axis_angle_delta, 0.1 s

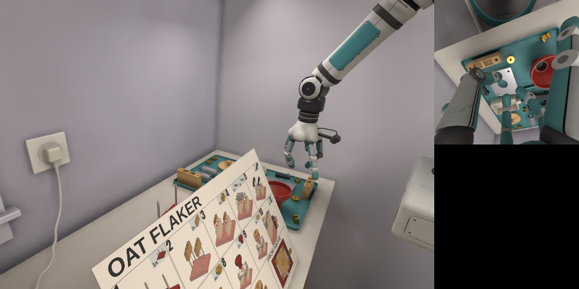R 455 -20 922, 2 -1 -100, 88 48 1, 37, tips 0 -27 147, 113 -37 129, 16 22 147, -15 21 147, -111 -36 131. Base. Camera 166 722 1259, 62 -70 -36, -73 -68 4

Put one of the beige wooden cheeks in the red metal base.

position: -2.0 -3.8 -1.9; rotation: 0.02 0.05 -1.00 12.7; gripper: 3.8; thumb: 0.0 0.0 0.0; index: 0.0 0.0 0.0; middle: 0.0 0.0 0.0; ring: 0.0 0.0 0.0; little: -0.1 -0.1 -0.1
base: 0.0 0.0 0.0
